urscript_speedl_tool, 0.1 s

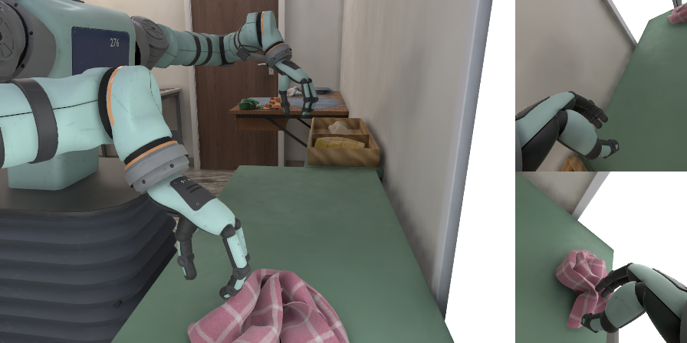R -54 229 368, -4 100 2, 89 5 -46, 37, tips 13 14 105, 18 65 106, 4 64 106. L 84 125 879, 0 100 0, -83 0 56, 29, tips 12 -18 104, 18 -60 105, 3 -60 105. Base. Camera 297, 0 29 96, 100 1 0

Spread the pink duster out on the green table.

speedl(in_tool([-0.011, 0.005, 0.003, -0.11, -0.01, 0.61]), a=5) # right
rq_move(141) # right
set_thumb([0.000, 0.000, 0.000]) # right
set_index([0.000, -0.012, 0.000]) # right
set_middle([0.000, 0.000, 0.000]) # right
speedl(in_tool([0.000, 0.000, 0.000, 0.00, 0.00, 0.00]), a=5) # left
rq_move(161) # left
set_thumb([0.000, 0.000, 0.000]) # left
set_index([0.000, 0.000, 0.000]) # left
set_middle([0.000, 0.000, 0.000]) # left
set_base([0.000, 0.000, 0.00])
